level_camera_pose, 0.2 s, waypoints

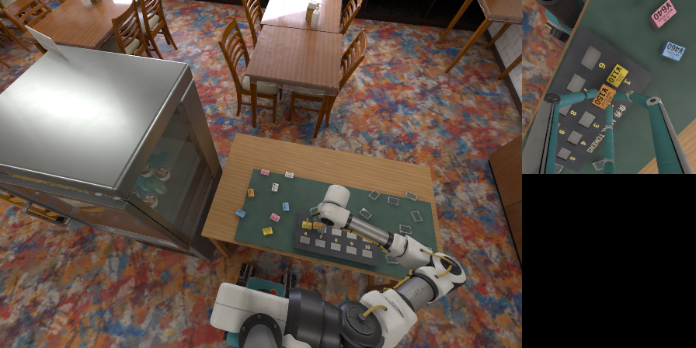R 267 1044 312, 0 100 -2, 17 2 99, 28, tips 0 -30 200, 13 8 200, -14 8 200. Base. Camera 1128, 0 88 48, 100 0 0
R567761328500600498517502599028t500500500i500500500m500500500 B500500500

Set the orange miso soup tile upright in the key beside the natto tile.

R573763327500600498521502598013t500509498i498493498m503493498
